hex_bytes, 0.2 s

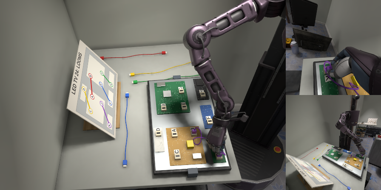R 255 937 456, 24 96 -14, -59 3 -80, 10, tips 13 23 105, 12 55 105, 6 36 62, -9 34 55, -18 33 50. Base. Camera 1040, -5 78 63, 100 6 0

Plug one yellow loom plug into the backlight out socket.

8607F76BF800800800E1A800800800800800800800800800800800800800800800800800800
